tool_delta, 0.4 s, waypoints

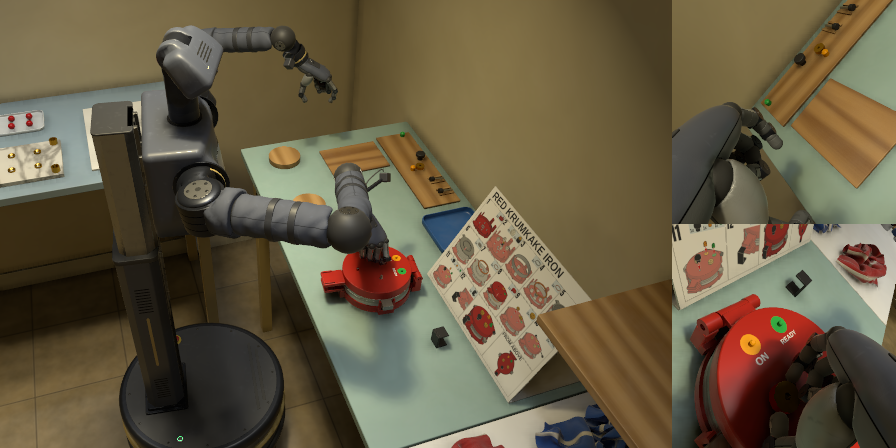R 140 1218 1264, 0 100 1, 55 0 -83, 18, tips 16 24 107, 17 70 108, 7 44 74, -10 40 65, -22 39 57. L -14 1112 1845, 0 100 0, -100 0 -4, 42, tips 15 -7 118, 15 -86 120, 7 -43 74, -10 -40 66, -21 -39 59. Base. Camera 1295, 2 66 75, 100 -4 0

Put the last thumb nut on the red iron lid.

R500499452500500500502t500499500i500501500m500499499r500500501l500500502 L500500500500500500501t500500500m500500500r500500500l500500500 B500500500
